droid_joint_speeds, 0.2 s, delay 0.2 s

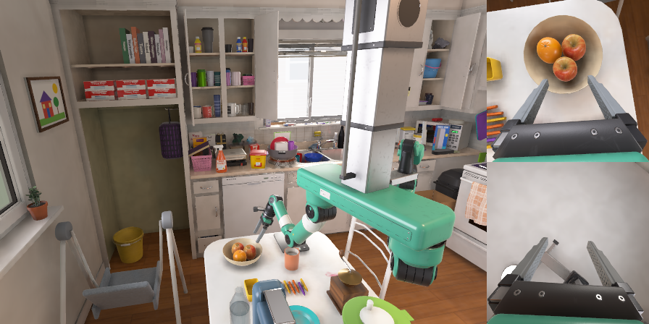R joints -40 65 95 -1 -11 1, 399 136 1552, 39 32 86, -64 77 0, 80. L joints 85 31 94 153 113 62, -64 640 876, -40 19 -90, 34 94 5, 80. Torso joints 233. Base. Camera -738 -620 1780, 41 86 -30, 90 -44 -2

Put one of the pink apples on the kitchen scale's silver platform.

[0.00, 0.00, 0.00, 0.00, 0.00, 0.00, 0.00, 0.17, -0.12, -0.45, 0.10, -0.58, 0.10, 0.00, 0.000, 0.000, 0.000, 0.00]
